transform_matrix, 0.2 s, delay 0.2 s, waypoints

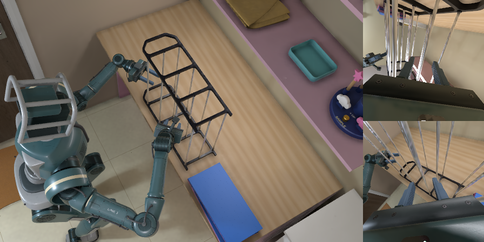R 522 -65 282, 48 64 -60, 80 -60 0, 45. L 560 273 149, 63 -78 0, 78 63 0, 45. Base. Camera 153 -778 1728, 25 43 -87, 93 -36 8
right matrix: 0.358 0.800 0.481 0.522 0.479 -0.600 0.640 -0.065 0.801 0.001 -0.598 0.282; gripper: 0.045
left matrix: 0.000 0.777 0.630 0.560 0.003 0.630 -0.777 0.273 -1.000 0.002 -0.003 0.149; gripper: 0.045
base: 0.000 0.000 0.000

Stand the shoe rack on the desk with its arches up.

right matrix: 0.358 0.799 0.483 0.546 0.479 -0.601 0.639 -0.035 0.801 0.002 -0.598 0.281
left matrix: 0.001 0.777 0.629 0.588 0.007 0.629 -0.777 0.238 -1.000 0.005 -0.004 0.149
base: 0.001 0.000 0.000
